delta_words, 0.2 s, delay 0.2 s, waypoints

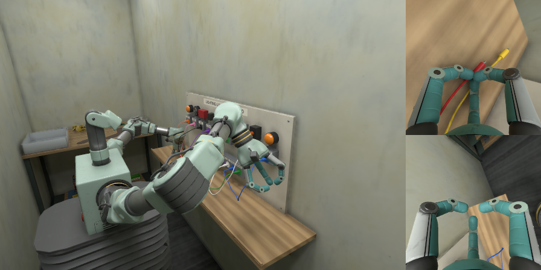R 190 356 579, 50 81 -30, -69 59 42, 22, tips 0 -19 133, 17 10 132, -17 9 132. L -199 634 1528, -11 81 58, -16 -59 79, 2, tips 0 8 129, 9 -3 132, -8 -2 132. Base. Camera 640, -1 31 95, 100 4 0

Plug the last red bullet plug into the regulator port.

R away 1 tipaway 0 close 1t500500500i500500500m500500500 L left 1 up 26 away 1 tipaway 0 close 2t500496499i489504493m511504493 B500499500
